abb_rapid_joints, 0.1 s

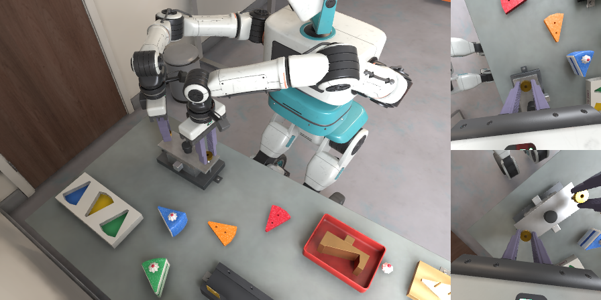R joints 102 32 -86 79 -82 102 -97, 528 -189 105, 0 0 -100, 58 82 0, 29. L joints 128 -7 -129 64 -36 77 145, 498 -30 106, 0 0 -100, 100 9 0, 28. Torso joints 212. Camera 833 434 832, -41 -47 -78, -72 70 -5
T_ROB_R: MoveAbsJ [102.4,32.5,-86.0,78.5,-81.6,102.5,-97.4], vmax, fine, tool0;
T_ROB_R: g_MoveTo 28.6;
T_ROB_L: MoveAbsJ [127.9,-6.6,-128.5,63.8,-36.0,77.1,145.2], vmax, fine, tool0;
T_ROB_L: g_MoveTo 28.2;
Set_torso [212.4];

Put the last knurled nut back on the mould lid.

T_ROB_R: MoveAbsJ [102.0,32.8,-86.1,79.0,-81.8,102.1,-97.3], vmax, fine, tool0;
T_ROB_R: g_MoveTo 18.7;
T_ROB_L: MoveAbsJ [127.6,-6.6,-128.7,64.3,-36.2,76.4,145.4], vmax, fine, tool0;
T_ROB_L: g_MoveTo 18.5;
